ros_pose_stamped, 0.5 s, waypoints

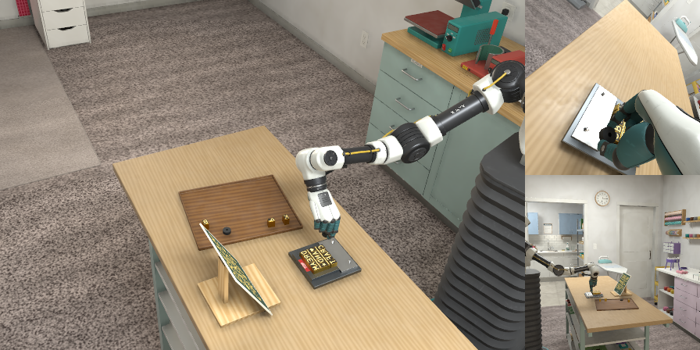R 554 -358 74, 1 0 -100, 30 96 0, 9, tips 19 30 124, 16 64 125, 6 45 63, -10 43 56, -22 42 51. Base. Camera 1542 356 1204, -56 -56 -61, -73 68 4
pose: {position: {x: 0.5535, y: -0.3582, z: 0.0738}, orientation: {x: 0.149, y: 0.989, z: 0.000, w: 0.004}}
gripper: {position: 0.0093}
thumb: {thumb_x: 0.0193, thumb_y: 0.0302, thumb_z: 0.1239}
index: {index_x: 0.0164, index_y: 0.0639, index_z: 0.1254}
middle: {middle_x: 0.0063, middle_y: 0.0451, middle_z: 0.0627}
ring: {ring_x: -0.0100, ring_y: 0.0432, ring_z: 0.0556}
little: {little_x: -0.0218, little_y: 0.0416, little_z: 0.0509}
base: {forward: 0.0000, left: 0.0000, turn_left: 0.000}

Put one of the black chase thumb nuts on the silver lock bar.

pose: {position: {x: 0.5539, y: -0.3550, z: 0.0737}, orientation: {x: 0.128, y: 0.992, z: 0.000, w: 0.003}}
gripper: {position: 0.0000}
thumb: {thumb_x: 0.0192, thumb_y: 0.0562, thumb_z: 0.1139}
index: {index_x: 0.0198, index_y: 0.0370, index_z: 0.1144}
middle: {middle_x: 0.0062, middle_y: 0.0451, middle_z: 0.0631}
ring: {ring_x: -0.0102, ring_y: 0.0435, ring_z: 0.0554}
little: {little_x: -0.0213, little_y: 0.0412, little_z: 0.0515}
base: {forward: 0.0000, left: 0.0001, turn_left: 0.000}
